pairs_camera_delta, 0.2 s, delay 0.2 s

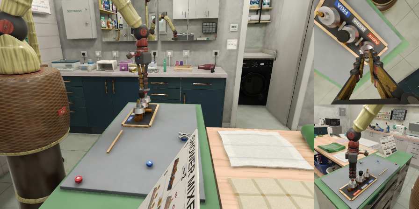R -71 -109 1133, 3 94 33, -60 -24 76, 12. Base. Camera 1307, -2 -94 -33

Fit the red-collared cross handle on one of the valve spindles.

position x=+12 y=-12 z=-27 rotation rx=+0.2 ry=+2.2 rz=+1.3 | base forward=+0 left=+0 turn_left=+0.0
